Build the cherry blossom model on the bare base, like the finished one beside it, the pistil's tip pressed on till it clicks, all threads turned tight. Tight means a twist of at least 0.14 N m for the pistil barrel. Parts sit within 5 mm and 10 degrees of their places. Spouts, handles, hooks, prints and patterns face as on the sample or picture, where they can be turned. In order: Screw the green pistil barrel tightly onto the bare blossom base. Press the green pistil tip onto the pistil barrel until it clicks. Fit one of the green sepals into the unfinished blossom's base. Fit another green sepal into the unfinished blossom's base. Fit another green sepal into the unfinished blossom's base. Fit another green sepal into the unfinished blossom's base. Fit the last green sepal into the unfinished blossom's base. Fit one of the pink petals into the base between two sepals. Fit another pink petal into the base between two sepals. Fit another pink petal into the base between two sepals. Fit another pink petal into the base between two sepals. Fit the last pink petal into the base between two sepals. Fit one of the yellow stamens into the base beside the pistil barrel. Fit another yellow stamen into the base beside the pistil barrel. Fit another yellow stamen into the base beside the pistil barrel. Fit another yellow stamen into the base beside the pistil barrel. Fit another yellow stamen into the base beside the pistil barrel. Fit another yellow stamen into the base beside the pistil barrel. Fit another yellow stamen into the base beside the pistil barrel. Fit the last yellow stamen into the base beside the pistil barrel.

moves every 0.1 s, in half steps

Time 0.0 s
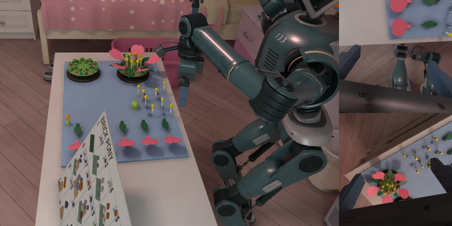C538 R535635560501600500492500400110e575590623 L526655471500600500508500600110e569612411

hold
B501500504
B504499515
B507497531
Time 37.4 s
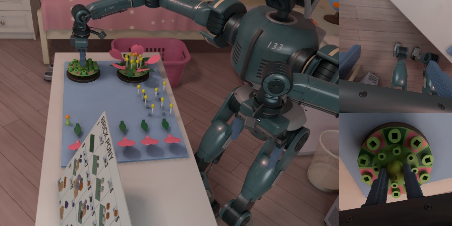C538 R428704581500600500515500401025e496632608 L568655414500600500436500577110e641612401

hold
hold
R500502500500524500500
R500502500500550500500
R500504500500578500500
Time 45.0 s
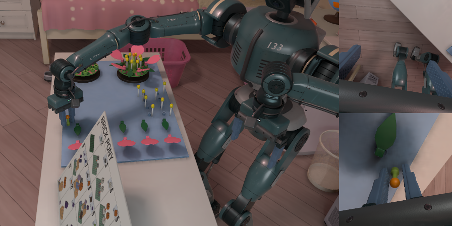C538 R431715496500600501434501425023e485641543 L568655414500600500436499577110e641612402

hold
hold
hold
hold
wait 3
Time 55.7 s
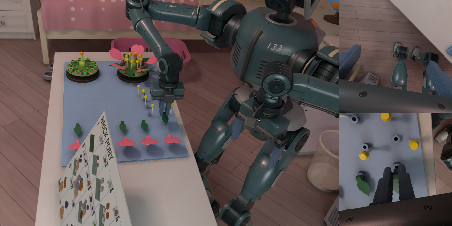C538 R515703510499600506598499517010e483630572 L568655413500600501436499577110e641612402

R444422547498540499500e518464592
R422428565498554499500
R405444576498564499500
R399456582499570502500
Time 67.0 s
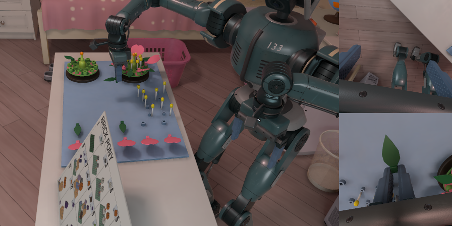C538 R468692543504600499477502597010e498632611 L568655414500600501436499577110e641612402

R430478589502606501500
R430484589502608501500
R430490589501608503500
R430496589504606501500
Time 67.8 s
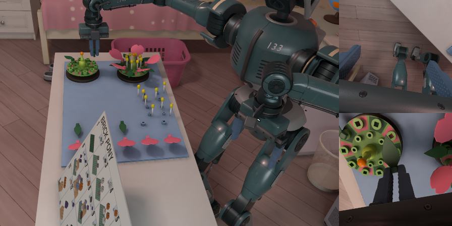C538 R439691581501600499597500524010e504634618 L568655414500600500436499577110e641612402

R446530568503584499500
R461532548502560501500e486494485 Le500500500
R476528528501534503500
R490516511501514503500
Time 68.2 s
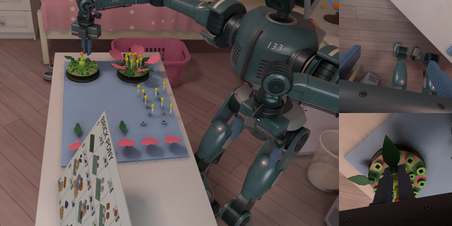C538 R431697592500600499598500478010e502633615 L568655414500600500436499577110e641612402

hold
hold
hold
R499502497
R499506497
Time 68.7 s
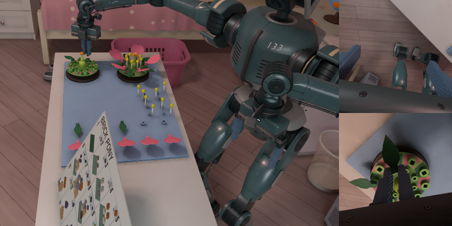C538 R431698592500600500597500477010e501633615 L568655414500600500436499577110e641612402

R499510497501500498500
R501512498
R500512500
R500510500
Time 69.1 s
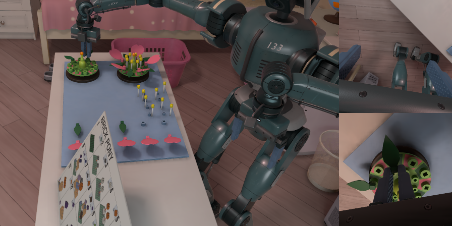C538 R431700592501600500597499477010e501633614 L568655413500600500436499577110e641612402

R500510500
R500510500
R502512501
R500514500
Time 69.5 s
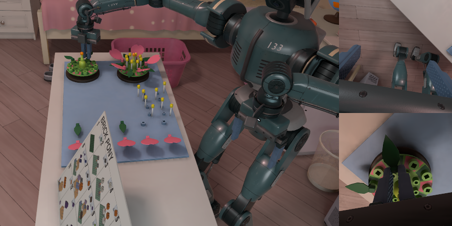C538 R431702592501600500597500477010e500634614 L568655414500600500436499577110e641612402

R500512500
R500512500
R502512501
R502514501
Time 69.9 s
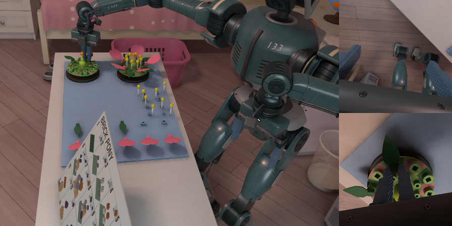C538 R431704592501600500597500477010e500634614 L568655413500600500436499577110e641612402

R501516498
R500520500
R497504501500500500500
R500502500
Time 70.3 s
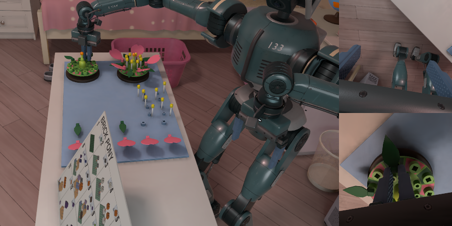C538 R431704592500600501597500477010e500634613 L569655413500600501436499577110e641612402

hold
hold
hold
hold
R500504500498500499510
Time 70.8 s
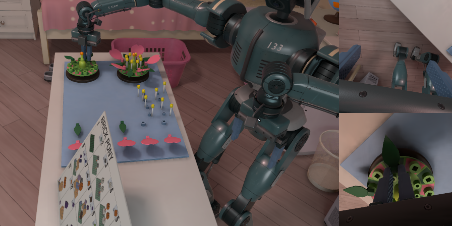C538 R431704592500600501597500477010e500634614 L568655413500600500436499577110e641612402

R500504500498500499506
R500502500
R503484499
R501458498500498500525
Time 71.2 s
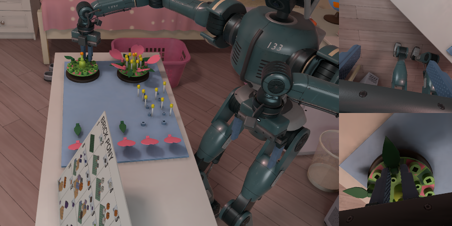C538 R431704592500600500597500477016e501634614 L568655414500600500436500577110e641612402

R506430489500488500500
R512408477500474500500
R525410456500448500500
R537426434497424501500
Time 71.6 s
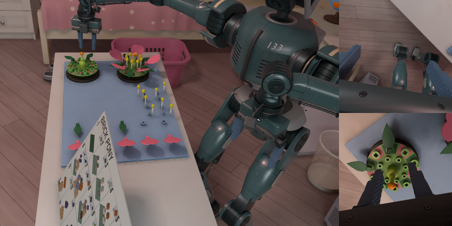C538 R433687587500600500600500496042e502632616 L568655414500600500436500577110e641612402

R544454418497406501500
R549478409498398499500
R552498406498396499500
R552510406498394499500
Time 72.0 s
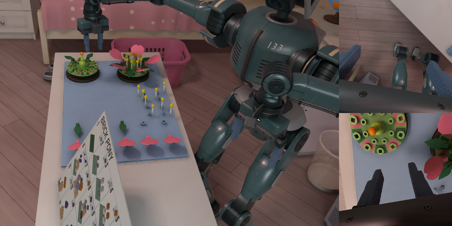C538 R443681568501600499578500563042e502632615 L568655413500600500436500577110e641612402

R552516408498394499500
R551522405498392499500e478490470
R551526405499394497500e474488464
R551526405499394497500e470488456
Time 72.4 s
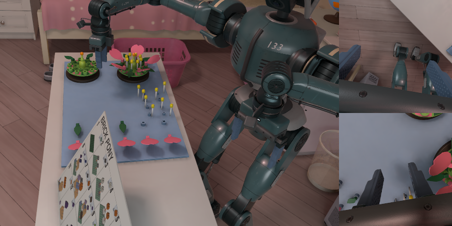C538 R454685548503600499511501599042e497630609 L568655414500600500436500577110e641612402

R552528408499394497500
R552530406499392497500
R551532410498396499500
R549530409500396500500
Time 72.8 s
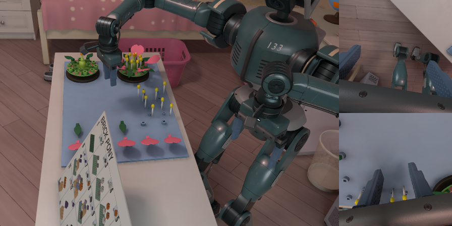C538 R465691529505600502438502579042e490629597 L568655413500600500436500577110e641612402

R550530407500394500500e468498418
R550530407501394498500e472498415
R546528414500400500500e478502415
R543526422500410500500
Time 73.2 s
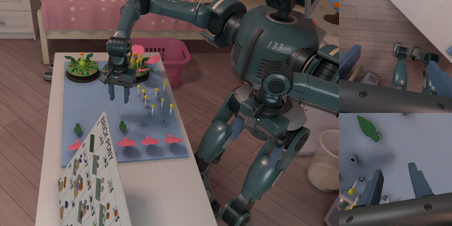C538 R475698510503600505401502514042e484629580 L568655413500600500436500577110e641611402

R530524442500434500500
R518520464500460500500
R508512484500480500500
hold
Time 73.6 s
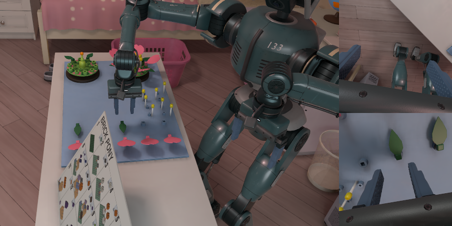C538 R480702501501600506402502480042e483631571 L568655413500600500436500577110e641612402

R500500500
hold
R500500500500500500481
R496510501499500502500
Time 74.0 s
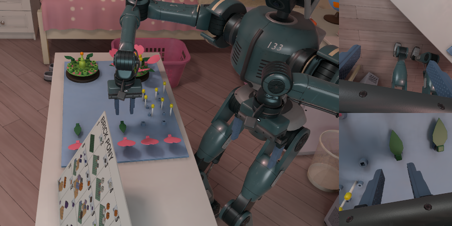C538 R480702501501600506402502479034e483631571 L568655414500600500436499577110e641612402

R487522500
R487532500
R494536500
R498534499
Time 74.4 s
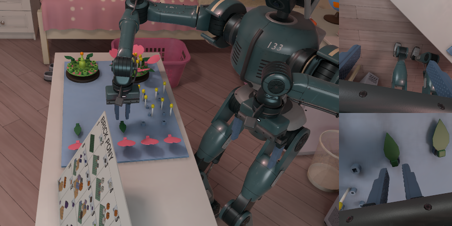C538 R478709501500600506402501479023e482634570 L568655413500600500436499577110e641612402

R500530500
R500522500
R500512500
hold
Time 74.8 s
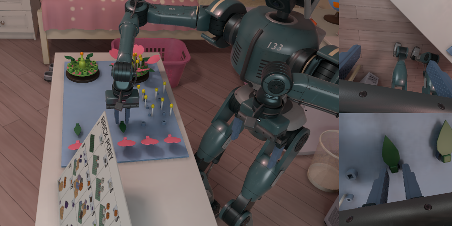C538 R478712501500600506402501479023e482636569 L568655414500600500436499577110e641612402

hold
R500500500502500501477
hold
hold
hold
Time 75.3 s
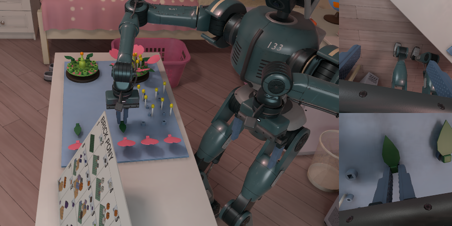C538 R478713501500600507402501479011e482636569 L568655413500600500436499577110e641612402

hold
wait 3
R500488500
R499476502
R496466511498494499500
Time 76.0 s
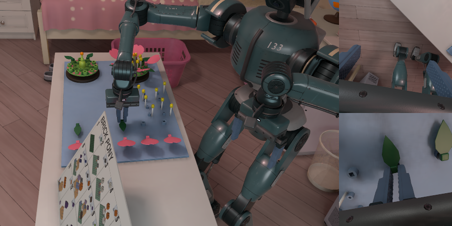C538 R478710501500600507402501479010e482635569 L568655413500600500436499577110e641612402

R489464526498488499500
R474464552498474499500
R461464580500460500500e515478581
R451464602498448499500
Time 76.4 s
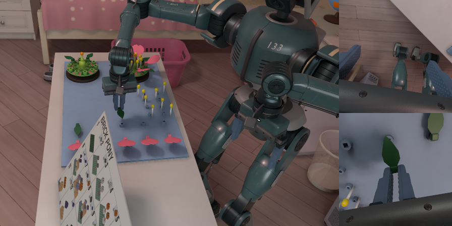C538 R473702511499600505408501462010e484631581 L568655413500600501436499577110e641612402

R448462613498442499500
R446464619498440499500
R444464618498438499500
R444466618499438497500
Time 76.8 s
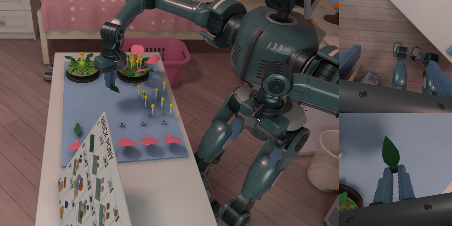C538 R462695535498600502432500427010e493631603 L568655414500600501436499577110e641612402

R444470618501438498500
R444476618501438498500
R444482616498438499500
R447492615499440497500
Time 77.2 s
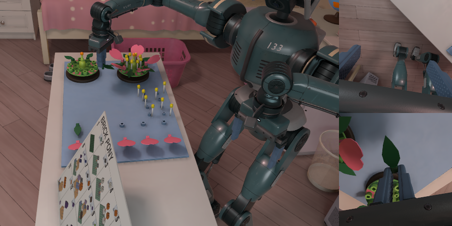C538 R450689560499600500470500405010e502633615 L568655413500600501436499577110e641612402

R449502609501442498500
R457514591502452501500
R469522568502464501500
R482526536500480500500
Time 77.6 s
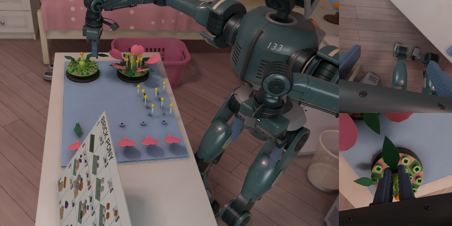C538 R441691580500600500503500400010e505634619 L568655414500600500436499577110e641612402

R491530514500490500500
R497530501
R500524500
R501514498
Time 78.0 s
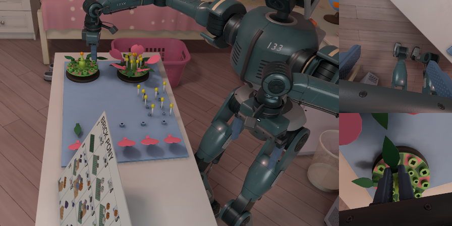C538 R440697582500600500508500400010e505634619 L568655413500600500436499577110e641612402

hold
hold
R500500500
hold
R498504499
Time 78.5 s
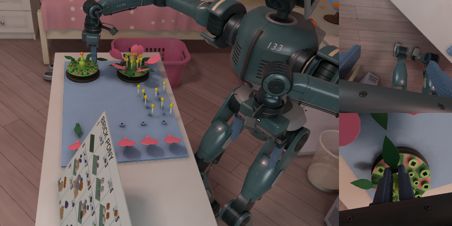C538 R440698582500600500508500400010e505634619 L568655414500600500436499577110e641612402

R496508499502502501500
R497512497
R497512497
R498510499
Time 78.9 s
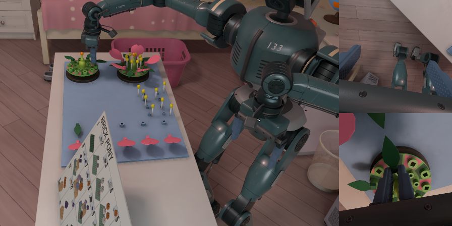C538 R439700581500600501507501400010e504634618 L568655414500600500436499577110e641612402

R499510502
R502512501
R500512500
R500510500
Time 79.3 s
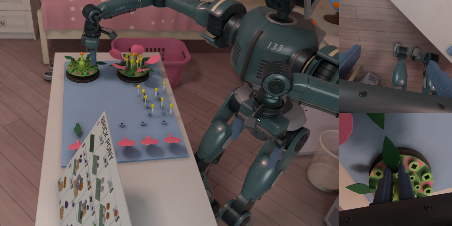C538 R439702581500600501507501400010e504634617 L568655414500600500436499577110e641612402

R500510500
R500512500
R500514500
R500514500
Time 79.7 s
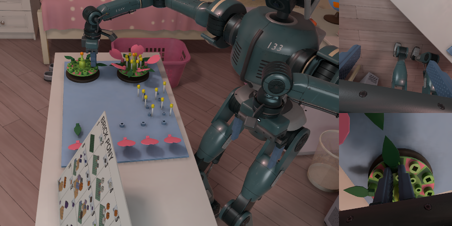C538 R440704581500600501507501400010e504635617 L568655413500600500436499577110e641612402

R500514500
R500518500
R500522500
R498502499
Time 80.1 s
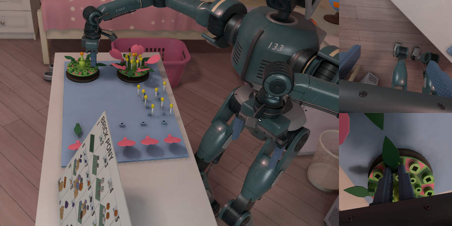C538 R440704581500600501507501400010e503635617 L569655413500600501436499577110e641612402

R500502500
hold
R500502500
hold
hold
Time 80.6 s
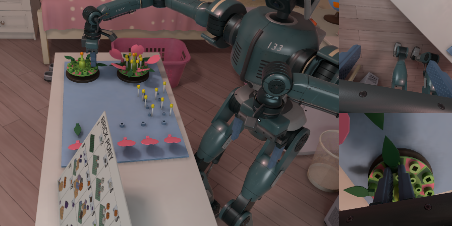C538 R439704581500600501507501400010e504635617 L568655413500600500436499577110e641612402

R500502500500500500510
R500502500500500500506
R500502500
hold
R500496500
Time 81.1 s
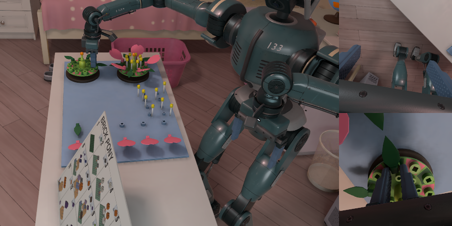C538 R440704581500600501507501400016e503635617 L568655413500600500436499577110e641612402

R500486500
R501476496500506500526
R504470489500518500500
R506470475500538500500
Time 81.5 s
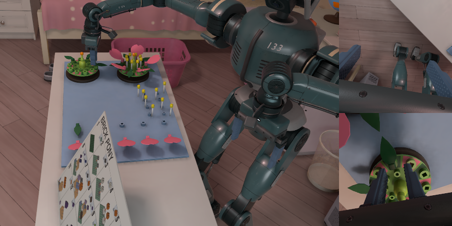C538 R440699580500600501498501400033e504634618 L568655414500600500436500577110e641612402

R511470460499562497500
R514474446499582497500
R517480436499596497500
R518488434499602497500
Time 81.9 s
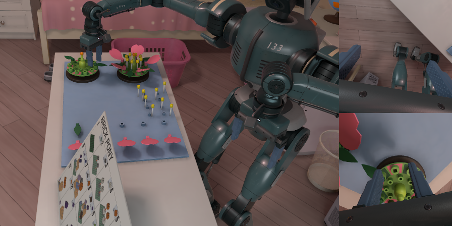C538 R443694568501600500441500419042e502634615 L568655413500600500436500577110e641612402

R518494434499604497500
R518500434499604497500
R518502434498604499500e481496475
R516504432498606499500e481492475 Le502496501
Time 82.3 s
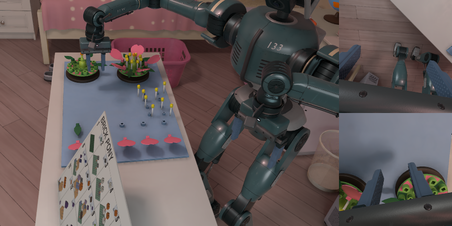C538 R447694554501600498402500481042e498634610 L568655414500600500436499577110e641612402

R516508434498604499500
R516508434498604499500
R518508434498604499500
R516508434497606501500
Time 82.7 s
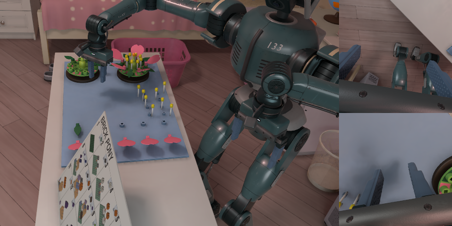C538 R450696540499600497415500553042e493633604 L568655414500600500436500577110e641611402

R515510435499604502500
R518510434500606500500e477496454 Le500502500
R518508434500604500500e478494453
R515508435499604502500e479494449
